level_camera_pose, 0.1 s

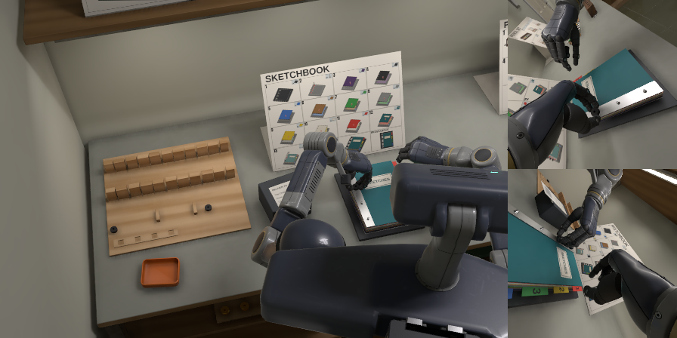R 377 1325 1096, -31 83 47, -86 -45 24, 9, tips 15 30 124, 15 64 126, 6 44 74, -10 40 66, -21 39 60. L 233 1360 1045, -1 100 0, -94 -1 -34, 12, tips 15 -33 124, 24 -61 125, 6 -60 125, -10 -41 57, -22 -41 52. Base. Camera 1422, -3 77 63, 100 4 0
R594831524469583547414455524009t500500500i500500500m500500500r500500500l500500500 L558840511499600500406499466012t500500500i500500500m500500500r500500500l500500500 B500500500

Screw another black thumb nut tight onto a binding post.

L558840511499600500401499511000t500490497i499506499m500505498r499499499l500500499
